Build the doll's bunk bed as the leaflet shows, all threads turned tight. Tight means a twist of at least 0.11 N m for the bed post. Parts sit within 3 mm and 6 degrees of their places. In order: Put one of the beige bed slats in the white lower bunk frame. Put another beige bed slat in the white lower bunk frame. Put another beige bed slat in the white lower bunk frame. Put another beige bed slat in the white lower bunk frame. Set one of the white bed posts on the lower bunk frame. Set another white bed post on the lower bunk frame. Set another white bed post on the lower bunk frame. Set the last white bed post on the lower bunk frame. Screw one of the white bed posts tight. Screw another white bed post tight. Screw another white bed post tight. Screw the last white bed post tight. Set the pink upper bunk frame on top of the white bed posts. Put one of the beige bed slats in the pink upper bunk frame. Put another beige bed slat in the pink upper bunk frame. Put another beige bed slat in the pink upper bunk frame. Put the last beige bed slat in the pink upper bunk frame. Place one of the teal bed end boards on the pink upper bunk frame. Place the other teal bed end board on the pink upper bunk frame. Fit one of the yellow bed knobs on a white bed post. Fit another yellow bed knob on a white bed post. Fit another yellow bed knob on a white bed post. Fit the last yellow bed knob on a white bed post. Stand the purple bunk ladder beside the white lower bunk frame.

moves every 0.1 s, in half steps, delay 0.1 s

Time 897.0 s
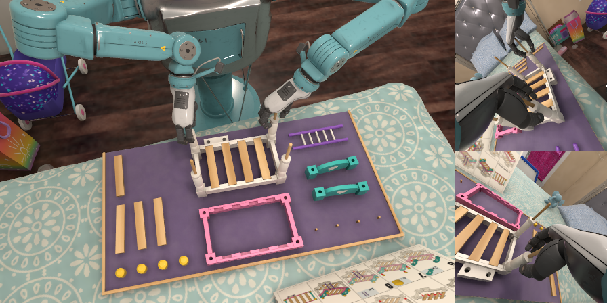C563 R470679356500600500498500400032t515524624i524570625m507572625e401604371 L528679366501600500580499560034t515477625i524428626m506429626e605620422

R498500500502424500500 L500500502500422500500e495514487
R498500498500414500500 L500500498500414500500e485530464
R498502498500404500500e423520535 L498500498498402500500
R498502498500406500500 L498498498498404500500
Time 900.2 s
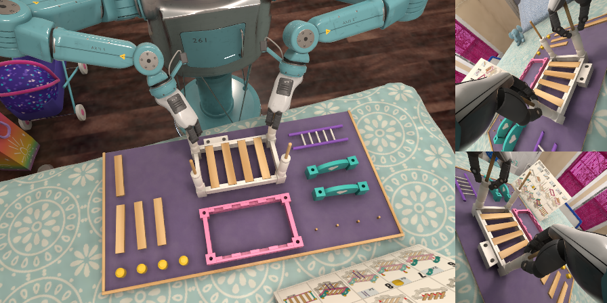C563 R470679356500600500554500416016t514532623i523561625m507564625e386607376 L528679366500600500531500595015t518467623i524436625m506438625e604625417

Ri499492498
hold
Lt498476490
hold
hold
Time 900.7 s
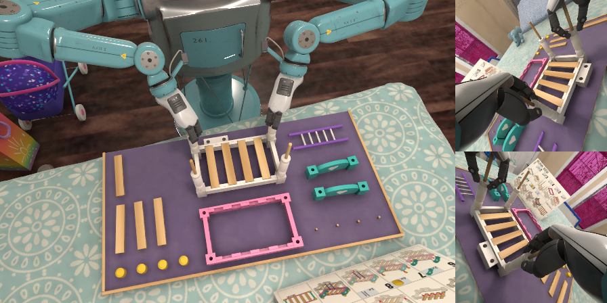C563 R470679356500600500555500417016t515532623i524561625m507564625e386608376 L528679366500600500530500595015t517467623i524436625m506438625e604625417

R500500500500508500500
R498500502500520500500 Lt497476490
R498500502500526500500
R498500502500530500500
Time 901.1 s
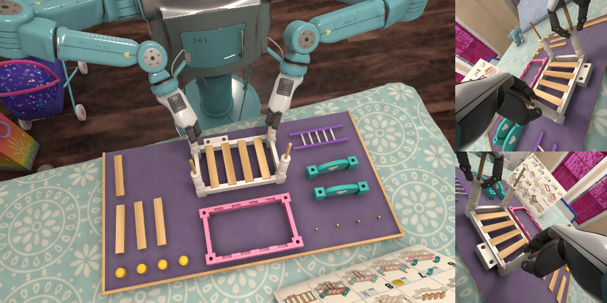C563 R470679356501600500545500411016t514532623i524561625m507564625e388607375 L528679366500600500530500595015t517467623i524436625m506438625e603625417

R500500500500530500500t504520493i498491497m499487495
R500500500500530500500t505523492i498490496m499486494e533484492
R500500500500530502500t506526490i498489496m499484493
R500500500500530502500t506527489i498488496 Lt496476490
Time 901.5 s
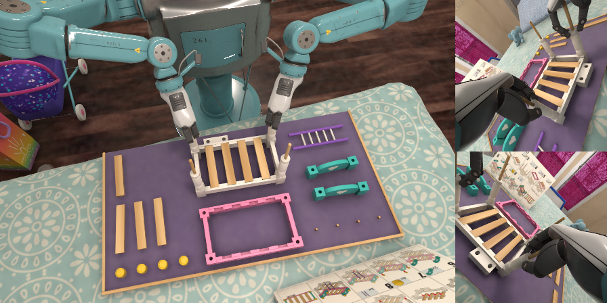C563 R470679356500600500524500403015t513532623i524561625m507564625e395604373 L528679366500600500530500595015t517467623i524436625m506438625e603624417

R500500500500524500500
R500500500500492500500t507527489i497489496
hold
R498500500
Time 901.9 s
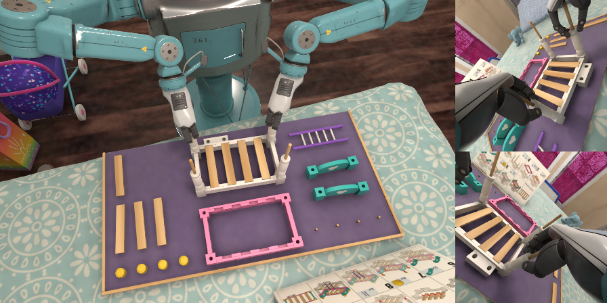C563 R470679356500600500522500403015t513532623i524560625m507564625e396604373 L527679366500600500530500595015t517467623i524436625m506437625e603625417

hold
hold
Rt508527489
R500500500500504500500 L500498500500502500500
R498500500500512500500 L500498500500508500500
